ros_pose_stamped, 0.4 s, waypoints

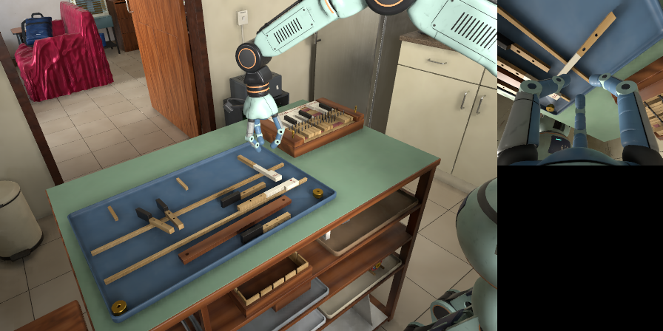R 546 267 915, -9 -2 -100, 22 -98 0, 34, tips 0 -25 147, 21 13 146, -21 13 147. Base. Camera -158 784 1415, 70 -46 -55, -57 -82 -5
pose: {position: {x: 0.5465, y: 0.2674, z: 0.9151}, orientation: {x: 0.993, y: 0.109, z: -0.044, w: 0.005}}
gripper: {position: 0.0339}
thumb: {thumb_x: 0.0000, thumb_y: -0.0253, thumb_z: 0.1465}
index: {index_x: 0.0210, index_y: 0.0126, index_z: 0.1464}
middle: {middle_x: -0.0215, middle_y: 0.0129, middle_z: 0.1465}
base: {forward: 0.0000, left: 0.0000, turn_left: 0.000}

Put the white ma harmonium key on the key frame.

pose: {position: {x: 0.5400, y: 0.2858, z: 0.8762}, orientation: {x: 0.999, y: 0.008, z: -0.045, w: 0.002}}
gripper: {position: 0.0333}
thumb: {thumb_x: 0.0000, thumb_y: -0.0252, thumb_z: 0.1465}
index: {index_x: 0.0213, index_y: 0.0127, index_z: 0.1465}
middle: {middle_x: -0.0212, middle_y: 0.0128, middle_z: 0.1465}
base: {forward: 0.0000, left: 0.0004, turn_left: 0.000}
